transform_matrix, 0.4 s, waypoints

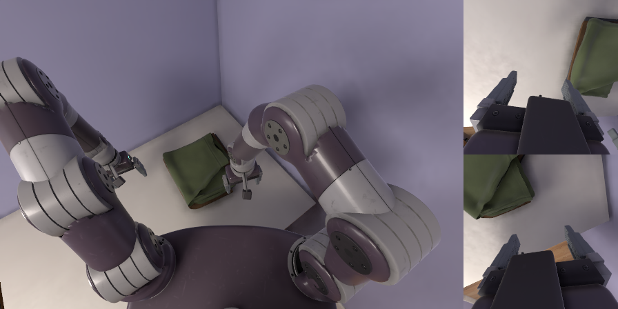R 328 -35 964, 3 -4 -100, 30 -95 4, 94. L 352 362 963, 4 -6 -100, 41 -91 7, 94. Base. Head 0 58. Camera 11 2 1664, 53 0 -85, 0 -100 0
right matrix: 0.955 0.296 0.025 0.328 0.297 -0.954 -0.039 -0.035 0.012 0.045 -0.999 0.964; gripper: 0.094
left matrix: 0.912 0.409 0.038 0.352 0.411 -0.910 -0.058 0.362 0.011 0.068 -0.998 0.963; gripper: 0.094
base: 0.000 0.000 0.000
head: 0.002 1.011

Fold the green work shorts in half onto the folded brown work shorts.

right matrix: 0.977 0.213 0.006 0.322 0.213 -0.977 -0.018 -0.104 0.002 0.019 -1.000 0.978
left matrix: 0.929 0.371 0.007 0.310 0.371 -0.928 -0.018 0.382 -0.001 0.019 -1.000 0.977
